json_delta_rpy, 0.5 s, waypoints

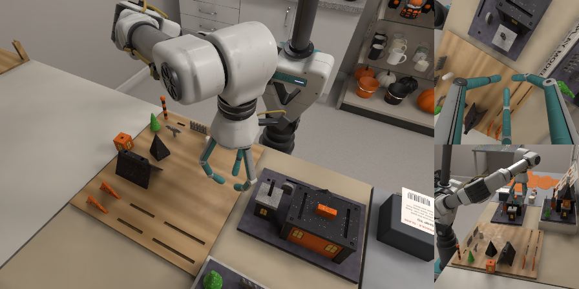R 556 3 192, -4 0 -100, 100 2 -4, 26, tips 0 -20 199, 17 9 199, -17 10 199. Base. Camera 857 118 651, -61 -30 -74, -46 89 1

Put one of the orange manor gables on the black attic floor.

{"arm": {"position": {"x": 54.2, "y": -194.8, "z": -47.5}, "rotation": {"roll": 0.1, "pitch": -1.5, "yaw": -0.9}, "thumb": {"thumb_x": 0.0, "thumb_y": 0.3, "thumb_z": 0.3}, "index": {"index_x": 0.4, "index_y": 0.1, "index_z": 0.1}, "middle": {"middle_x": -0.7, "middle_y": 0.1, "middle_z": 0.1}}}
